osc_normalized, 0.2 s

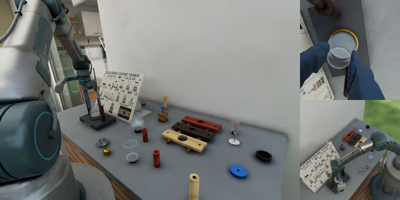R 497 434 112, 0 0 -100, -77 64 0, 39. Base. Camera -23 -320 423, 79 51 -34, 52 -85 -7

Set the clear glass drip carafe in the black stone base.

[-0.005, 0.000, -0.018, 0.004, 0.020, 0.000, 0.27, 0.000, 0.000, 0.000]
